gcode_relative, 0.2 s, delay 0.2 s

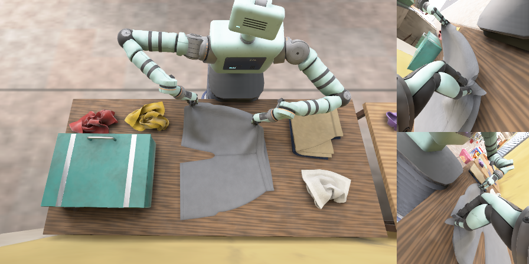R 265 -254 136, 0 0 -100, 6 100 0, 0, tips 12 29 104, 18 42 105, 4 41 105. L 352 84 80, 0 1 -100, 0 100 1, 0, tips 13 -27 104, 18 -39 105, 3 -39 106. Base. Camera 777 -206 1135, -33 -1 -94, -1 100 -1

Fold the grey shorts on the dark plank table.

T1 G91 G1 X0.4 Y-0.1 Z1.1 A0.0 B0.0 C-0.2 S0.0
T2 G91 G1 X0.2 Y0.6 Z1.0
